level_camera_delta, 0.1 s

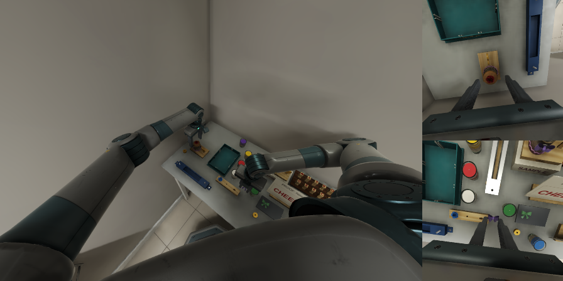R 172 724 248, 3 100 3, 79 0 -61, 30. L -100 717 544, -8 99 6, -61 0 -79, 73. Base. Camera 817, 0 79 61, 100 0 0

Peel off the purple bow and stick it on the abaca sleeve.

R435500541520500485499 L500500500 B500500500
